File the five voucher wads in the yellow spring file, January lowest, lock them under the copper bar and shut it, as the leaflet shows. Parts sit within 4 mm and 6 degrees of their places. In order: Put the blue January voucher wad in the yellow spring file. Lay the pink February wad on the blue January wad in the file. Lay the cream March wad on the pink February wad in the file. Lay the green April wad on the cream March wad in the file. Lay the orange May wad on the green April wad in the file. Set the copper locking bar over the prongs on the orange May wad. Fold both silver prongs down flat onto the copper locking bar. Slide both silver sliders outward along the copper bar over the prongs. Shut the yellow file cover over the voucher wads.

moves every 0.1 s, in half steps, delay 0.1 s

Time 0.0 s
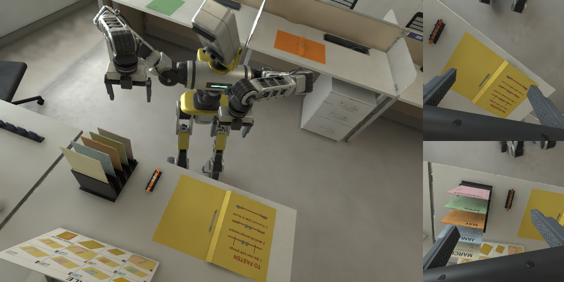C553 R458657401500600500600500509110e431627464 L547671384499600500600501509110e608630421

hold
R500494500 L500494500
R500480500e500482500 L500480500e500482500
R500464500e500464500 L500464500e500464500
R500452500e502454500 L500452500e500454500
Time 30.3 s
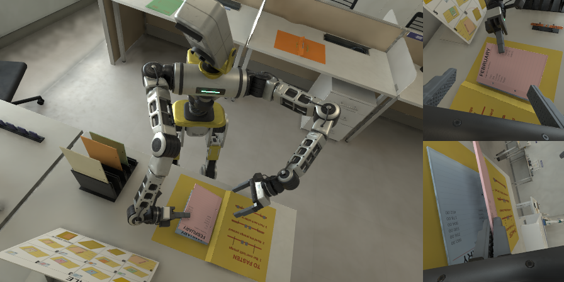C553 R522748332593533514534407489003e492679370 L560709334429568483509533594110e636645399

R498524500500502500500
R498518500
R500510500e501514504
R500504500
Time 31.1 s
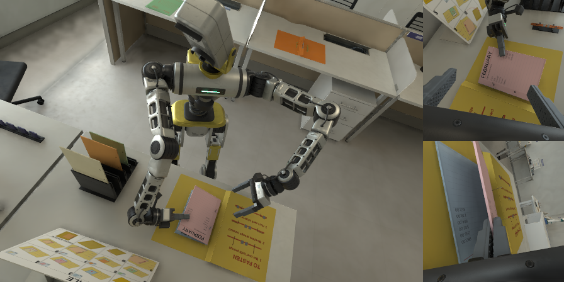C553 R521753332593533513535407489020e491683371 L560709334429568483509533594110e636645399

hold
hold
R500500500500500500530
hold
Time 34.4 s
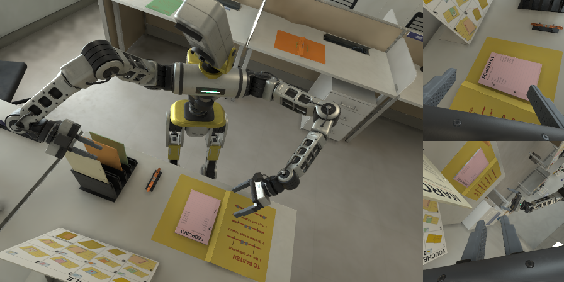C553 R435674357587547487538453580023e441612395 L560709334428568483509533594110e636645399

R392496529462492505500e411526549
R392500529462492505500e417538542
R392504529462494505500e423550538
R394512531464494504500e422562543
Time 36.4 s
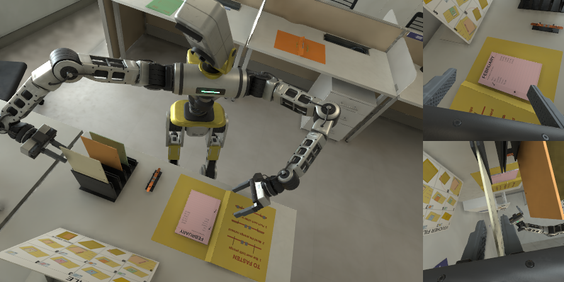C553 R410702363586542472531500595023e411635409 L560709334429568483509533594110e636645399

hold
hold
R499500502500500500477
hold
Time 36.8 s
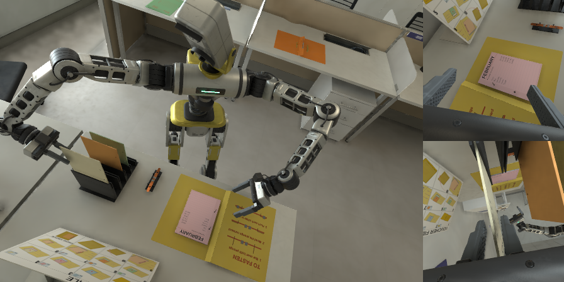C553 R410702363586543472531500595003e411635409 L560709334429568483509533594110e636645399

R500500500
hold
R505480497e502486508
R513446495
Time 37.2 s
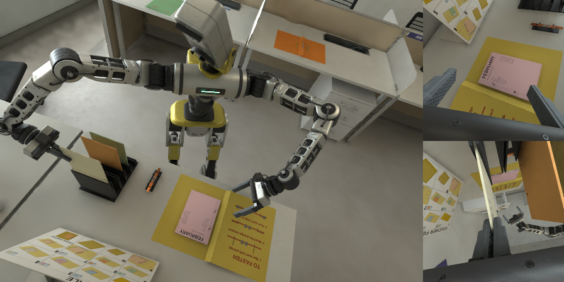C553 R410701363586543472531500595003e411634409 L560709334429568483509533594110e636645399

R527418492502500500500
R542408486
R561422482508500498500
R582452475514502497500
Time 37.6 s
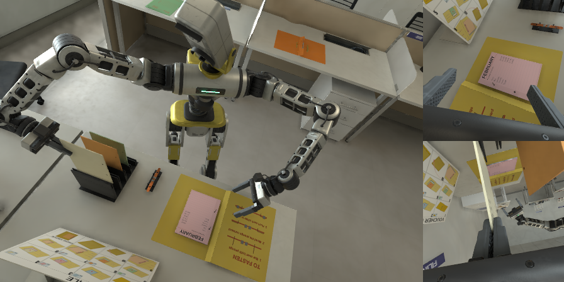C553 R419684360586544473531497595003e420619410 L560709334429568483509533594110e636645399

R600478469519504495500e571450463
R605490467523504495500
R604498470528504496500e581470450
R600502473532506495500e584480448
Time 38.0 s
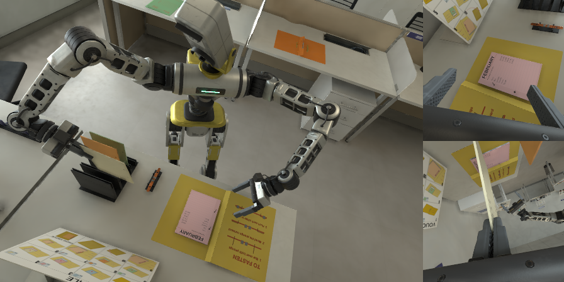C553 R441681354586545478534481592003e436610401 L560709334429568483509533594110e636645399

R593508474536506496500
R583510479538506495500
R577512480537506493500
R576512480537508493500e563508463
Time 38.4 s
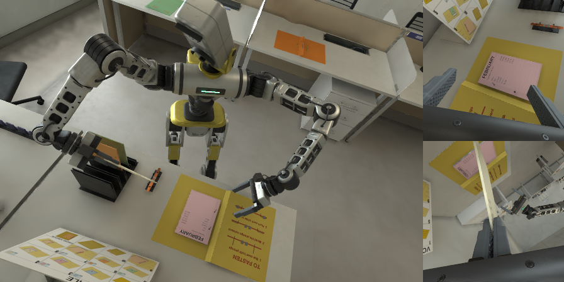C553 R459683349587547486537456582003e451609393 L560709334429568483509533594110e636645399

R576512480537508493500e571512461
R576512480538506495500e568516464
R574512481536506496500e572522465
R574512481536506494500e567524470
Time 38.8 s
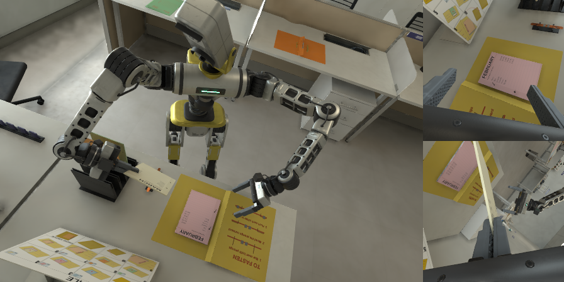C553 R475685345588547495539434564003e466612385 L560709334429568483509533594110e636645399

R576516482537506493500
R574524481537508493500e550530476
R572536481536508494500e557544470
R572550481536506494500e560560466
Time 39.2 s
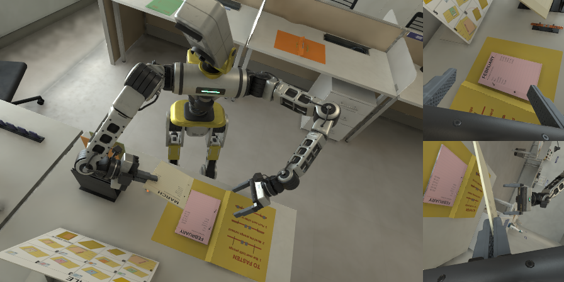C553 R491691341590543502538418542003e478619379 L560709334429568483509534594110e636645399

R568564482536506496500e557572464
R564578483536506496500e550582466
R558588485534508494500e538588469
R554592485532508495500e529592473
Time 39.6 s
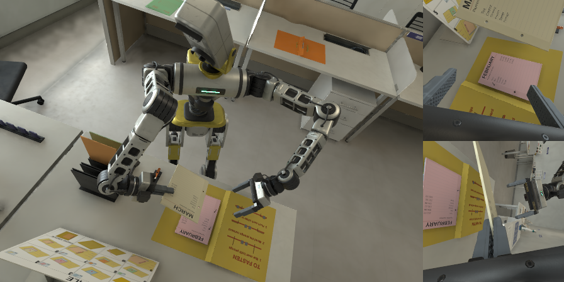C553 R505707337592538509537408517003e489636372 L560709334429568483509533594110e636645399

R550594486530506495500e522594479
R548596485530506497500e515596484
R544596486526506498500e508594490
R538594487520506497500e501594494 Le500500500
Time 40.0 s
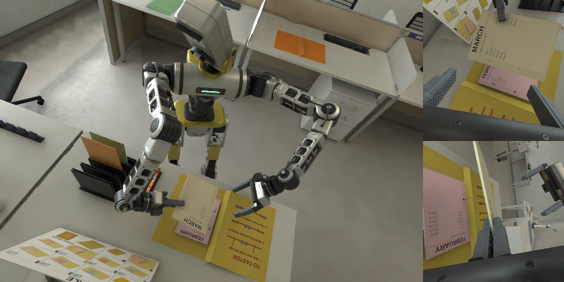C553 R516727334593534514534406495003e492657368 L560709334429568482509533594110e636645399

R531586491512504497500e496586499
R521574491e497574505
R511550493e501554506
R503522497
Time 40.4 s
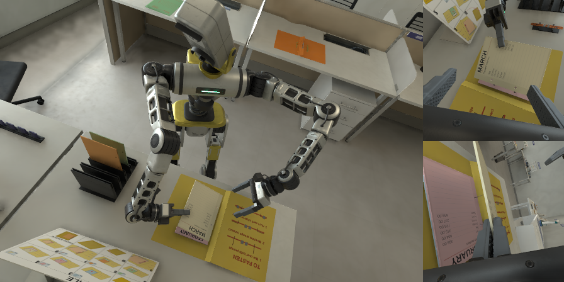C553 R521742332594531514533406489003e492673369 L560709334429568483509533594110e636645399

hold
hold
hold
R500502500
R502504500
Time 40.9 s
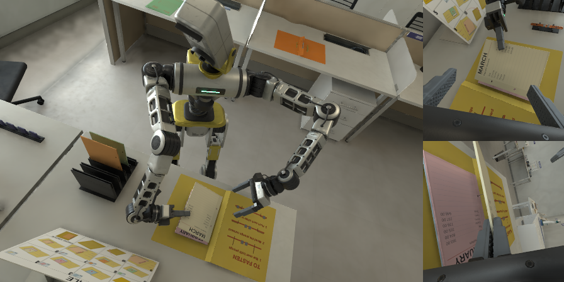C553 R521743332594532514533406489003e492673369 L560709334429568483509533594110e636645399

R502510500
R500514500
R498518500e501522506
R500520500e504526507
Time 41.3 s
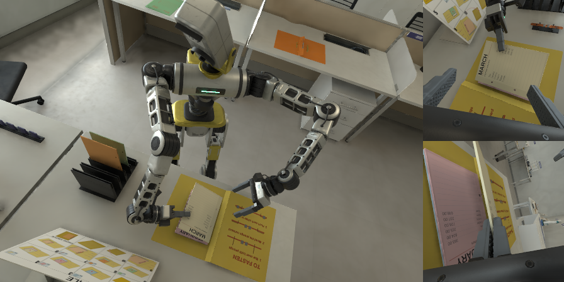C553 R521745332594532514533406489003e492676369 L560709334429568483509533594110e636645399

R500522502
R500522502
R498520500
R500516500
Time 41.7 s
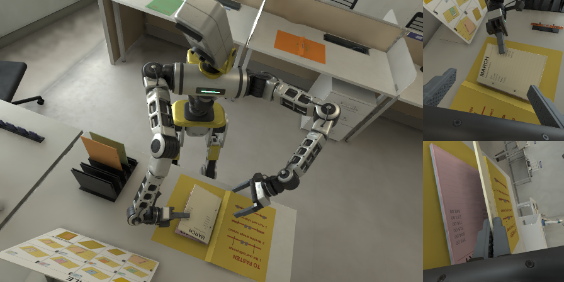C553 R521750333594532514533406489003e491681370 L560709334429568483509533594110e636645399

R500510500e501512506
hold
hold
hold
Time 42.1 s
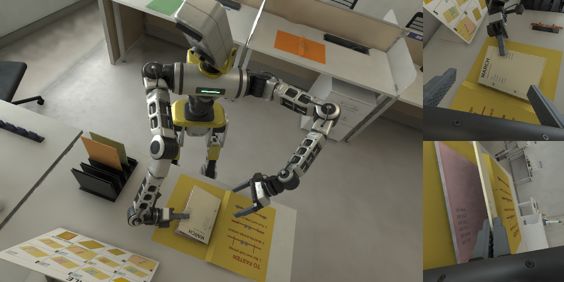C553 R521752333594532514533406489003e491683371 L560709334429568483509533594110e636645399

R500498498500500500534
hold
R500500500
hold
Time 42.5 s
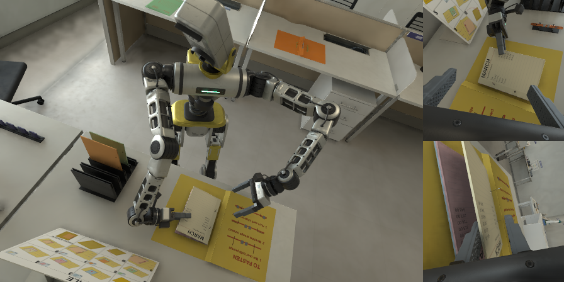C553 R521752332594532514533406489037e491683371 L560709334429568483509533594110e636645399

R500500500500500500530
R500500500
hold
hold
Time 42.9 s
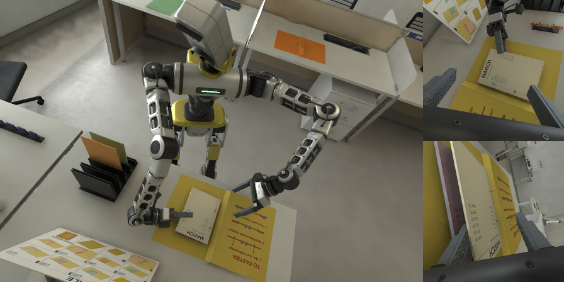C553 R521752332594532514533406489067e491683371 L560709334429568483509533594110e636645399

R496500501
R483498506
R464496512500500500460
R450488516500500500460
R446476517498498500474
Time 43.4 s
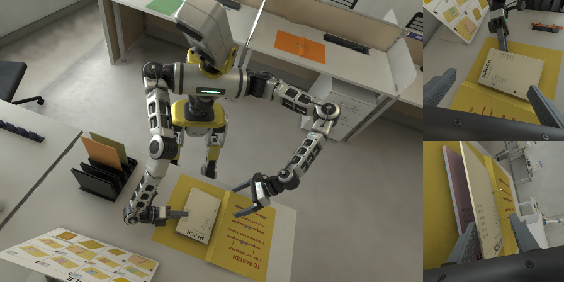C553 R515751335594532513533406489027e489681370 L560709334429568483509533594110e636645399

R456444514490498502500
R468412512484498502500
R476394512482496502500
R476392512482494502500e510398498 Le500500500
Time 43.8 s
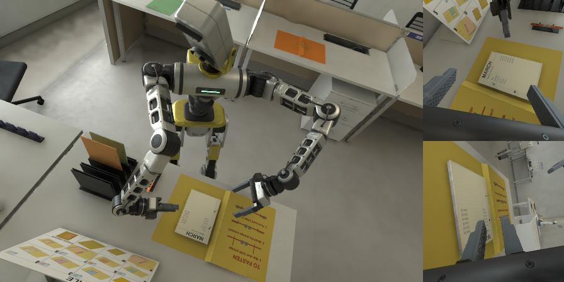C553 R507735337593535511535406499024e494667369 L560709334429568483509533594110e636645399

R476392510482494502500e496390501
R474394512482494502500e485386508
R465398518478494503500e475388514
R454404525474494502500e474400520
